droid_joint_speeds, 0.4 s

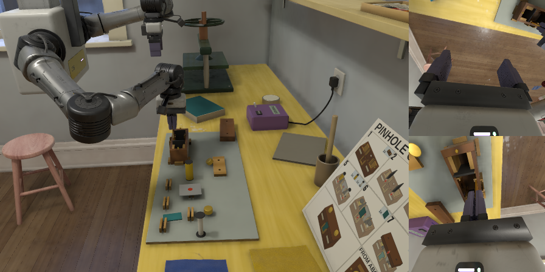R joints 64 55 -71 118 77 -95 153, 447 -257 123, -1 1 -100, -100 5 1, 2. L joints 99 17 -79 111 103 -99 97, 395 -10 322, 0 0 -100, 0 -100 0, 94. Torso joints 292. Base. Camera 507 -1302 607, 4 89 -46, 100 -6 -3

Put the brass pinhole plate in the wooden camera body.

[-0.14, -0.02, -0.06, -0.07, -0.16, 0.14, -0.04, 1.00, 0.00, 0.00, 0.00, 0.00, 0.00, 0.00, 0.00, 0.00, 0.000, 0.000, 0.000, 0.000]
